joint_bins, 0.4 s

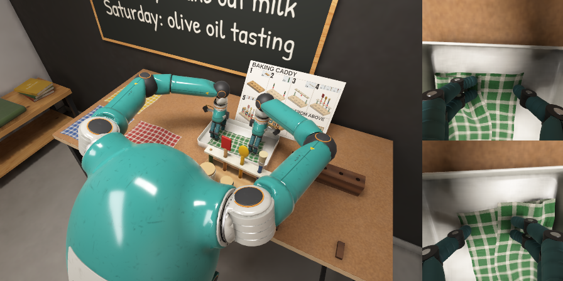R joints 99 42 -76 78 88 -84 -125, 559 -88 21, -3 0 -100, -100 -4 3, 60, tips 0 -42 145, 12 36 146, -12 34 147. L joints 100 44 -78 81 -91 82 60, 549 96 21, -3 0 -100, 100 3 -3, 55, tips 0 40 145, 12 -32 146, -12 -31 146. Torso joints 420. Base. Camera -202 -295 828, 61 35 -71, 50 -87 0

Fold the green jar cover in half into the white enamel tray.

128 128 128 129 128 128 128 57 128 140 126 128 122 127 128 122 127 128 128 128 129 128 128 128 45 128 120 127 128 134 127 128 135 127 128 128 128 128
